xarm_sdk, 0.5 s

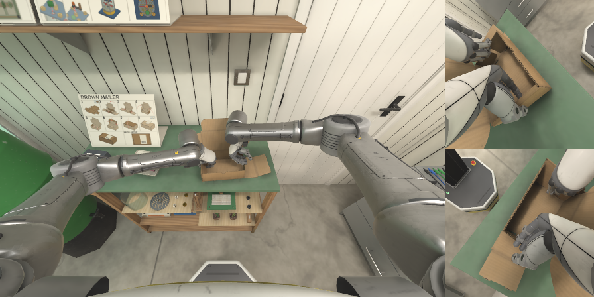R 604 -121 83, -1 -69 -72, -4 72 -69, 14, tips 16 35 134, 25 65 135, 7 66 135, -12 66 131. L 597 99 39, 21 33 -92, -10 94 31, 9, tips 16 -33 133, 17 -67 134, 7 -49 67, -11 -47 60. Base. Head 0 48. Camera 133 2 695, 67 0 -74, 0 -100 0
right.set_servo_cartesian([604.1, -121.3, 83.2, -136.2, -1.9, -179.0])
right.set_gripper_position(114)
right.move_thumb(16.0, 35.4, 134.3)
right.move_index(24.8, 65.3, 135.5)
right.move_middle(6.5, 65.7, 135.0)
right.move_ring(-11.7, 66.0, 131.3)
left.set_servo_cartesian([597.1, 98.9, 38.6, 161.2, 13.5, -178.2])
left.set_gripper_position(71)
left.move_thumb(15.8, -33.3, 133.5)
left.move_index(17.2, -67.0, 133.8)
left.move_middle(7.3, -49.1, 67.4)
left.move_ring(-11.2, -46.5, 60.3)
base.move(0.0, 0.0, 0.0)
head.move(0.0, 47.9)

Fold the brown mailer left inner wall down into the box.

right.set_servo_cartesian([603.4, -122.2, 79.5, -136.0, -2.1, -179.0])
right.set_gripper_position(155)
right.move_thumb(16.0, 35.2, 134.7)
right.move_index(26.5, 75.5, 137.6)
right.move_ring(-11.7, 71.0, 132.3)
left.set_servo_cartesian([597.4, 99.3, 36.3, 167.3, 13.8, -176.8])
left.set_gripper_position(0)
left.move_thumb(18.8, -74.4, 113.4)
left.move_index(23.1, -34.7, 117.9)
left.move_middle(7.2, -48.6, 68.0)
left.move_ring(-11.2, -46.7, 61.0)
base.move(0.0, -0.1, 0.0)
